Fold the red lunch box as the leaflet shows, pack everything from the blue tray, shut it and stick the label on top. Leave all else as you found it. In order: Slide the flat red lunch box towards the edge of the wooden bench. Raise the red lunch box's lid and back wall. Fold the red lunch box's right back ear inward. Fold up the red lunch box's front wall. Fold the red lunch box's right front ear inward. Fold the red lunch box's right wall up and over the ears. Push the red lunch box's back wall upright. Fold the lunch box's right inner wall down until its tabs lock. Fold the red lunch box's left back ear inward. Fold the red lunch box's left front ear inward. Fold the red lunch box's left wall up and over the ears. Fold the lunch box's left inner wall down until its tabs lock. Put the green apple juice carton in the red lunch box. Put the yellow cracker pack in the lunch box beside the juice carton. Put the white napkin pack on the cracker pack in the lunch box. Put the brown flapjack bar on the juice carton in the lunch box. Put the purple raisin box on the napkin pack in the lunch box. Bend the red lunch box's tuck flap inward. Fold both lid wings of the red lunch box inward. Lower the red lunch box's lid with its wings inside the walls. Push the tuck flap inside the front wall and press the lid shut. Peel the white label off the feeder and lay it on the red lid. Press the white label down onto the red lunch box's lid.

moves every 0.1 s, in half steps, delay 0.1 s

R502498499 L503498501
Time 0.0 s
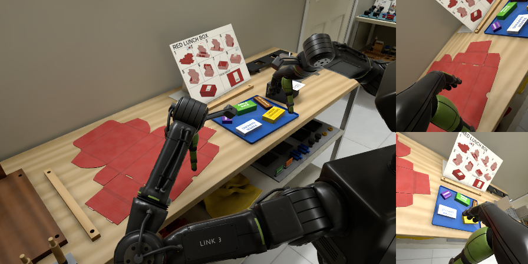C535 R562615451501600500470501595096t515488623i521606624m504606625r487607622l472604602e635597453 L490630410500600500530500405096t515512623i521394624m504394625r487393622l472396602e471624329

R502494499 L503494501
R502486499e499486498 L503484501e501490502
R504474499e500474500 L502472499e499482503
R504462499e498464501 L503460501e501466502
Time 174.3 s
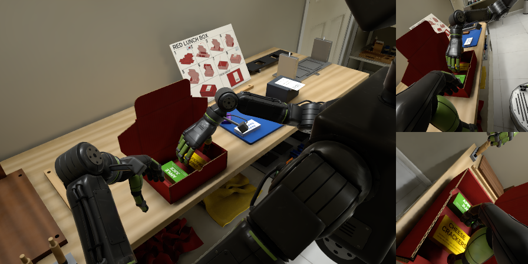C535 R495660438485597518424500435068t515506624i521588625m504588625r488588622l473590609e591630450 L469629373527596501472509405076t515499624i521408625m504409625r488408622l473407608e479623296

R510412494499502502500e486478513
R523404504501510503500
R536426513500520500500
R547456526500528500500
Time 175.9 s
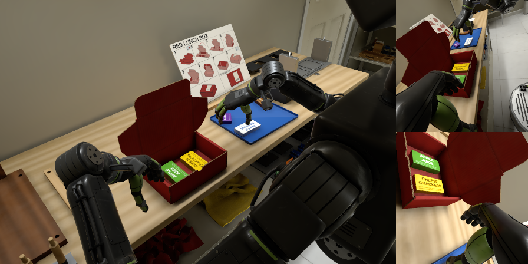C535 R530641465503597524401500515078t515501624i521593625m504593625r488594622l473595607e618630458 L469629373527596501472509405076t515499624i521408625m504409625r488408622l473407608e479623296

R534518551500536500500
R534520555500538500500
R531520556500536500500
R532520554500536500500
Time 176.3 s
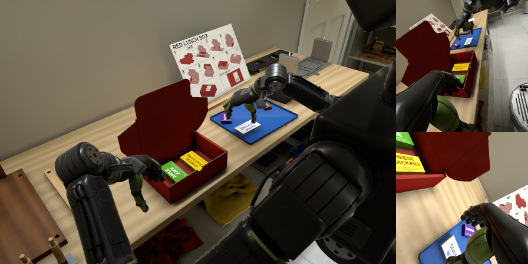C535 R538647478510597521411500545078t515501624i521593625m504593625r488594622l473595607e624631457 L469629374527596501472509405076t515499624i521408625m504409625r488408622l473407608e479623296

R532520554500536500500
R531520556500536500500
R528520552502534501500
R519512531503522499500
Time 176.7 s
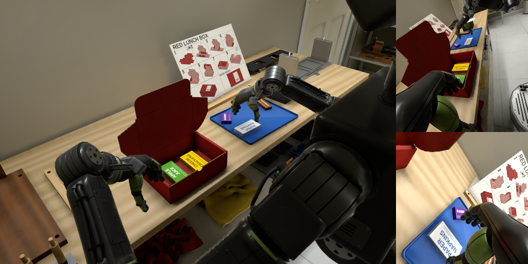C535 R544651488515597518424500565078t515501624i521593625m504593625r488594622l473595607e625632456 L469629374527596501472509405076t515499624i521408625m504409625r488408622l473407608e479623296

hold
hold
hold
R502522496500512500500
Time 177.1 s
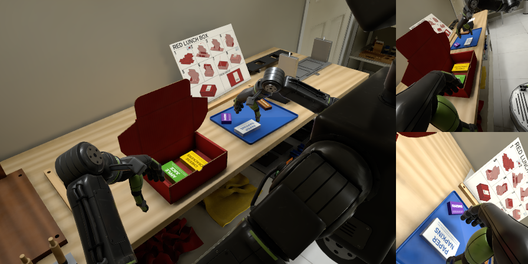C535 R546652491517597518428500570078t515501624i521593625m504593625r488594622l473595607e625632456 L469629374527596501472509405076t515499624i521408625m504409625r488408622l473407608e479623296

R501546494499524502500
R501550494499520502500
R500542496500512500500
R501534498500506500500
